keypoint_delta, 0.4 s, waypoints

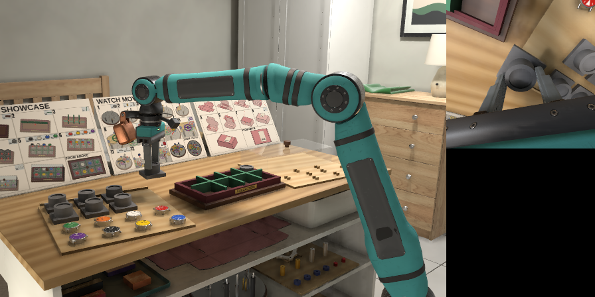R -216 376 1363, 0 100 0, -25 0 -97, 47. Base. Camera 485, 0 23 97, 100 -1 0

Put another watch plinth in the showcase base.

R677498548494500496507499502 B500500500
